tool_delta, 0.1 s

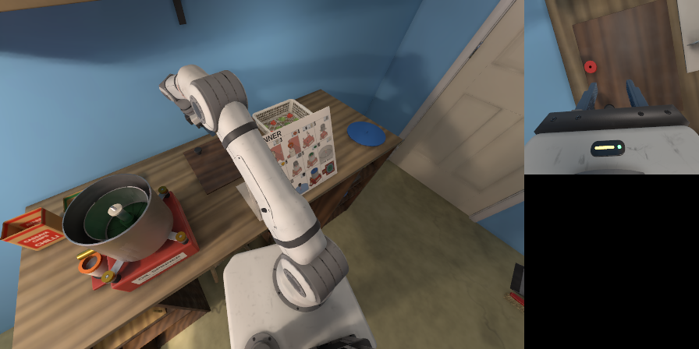R -227 545 664, 34 93 16, 42 0 -91, 53. Base. Camera 689, 0 80 60, 100 0 0

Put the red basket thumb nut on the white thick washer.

R515463539505507491500 B500500500
